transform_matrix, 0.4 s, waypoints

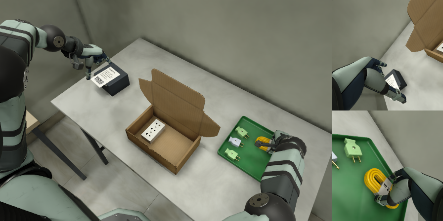R 712 -297 18, 1 0 -100, 98 18 1, 29, tips 13 10 104, 13 67 105, 5 37 55, -9 35 49. L 457 326 252, 0 0 -100, -100 0 0, 61, tips 13 11 103, 13 -89 104, 5 -37 62, -8 -34 55. Base. Camera 174 -203 769, 45 36 -81, 62 -78 -1
right matrix: -0.181 0.984 0.008 0.712 0.984 0.181 0.000 -0.297 -0.002 0.008 -1.000 0.018; gripper: 0.029; thumb: 0.013 0.010 0.104; index: 0.013 0.067 0.105; middle: 0.005 0.037 0.055; ring: -0.009 0.035 0.049
left matrix: 0.000 -1.000 -0.002 0.457 -1.000 0.000 0.000 0.326 0.000 0.002 -1.000 0.252; gripper: 0.061; thumb: 0.013 0.011 0.103; index: 0.013 -0.089 0.104; middle: 0.005 -0.037 0.062; ring: -0.008 -0.034 0.055
base: 0.000 0.000 0.000

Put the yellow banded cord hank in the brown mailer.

right matrix: -0.179 0.984 0.012 0.708 0.984 0.179 0.001 -0.295 -0.002 0.012 -1.000 0.055; gripper: 0.015; thumb: 0.014 0.031 0.101; index: 0.015 0.047 0.101; middle: 0.005 0.038 0.052; ring: -0.009 0.036 0.047
left matrix: 0.000 -1.000 -0.002 0.457 -1.000 0.000 -0.001 0.326 0.001 0.002 -1.000 0.252; thumb: 0.013 0.010 0.103
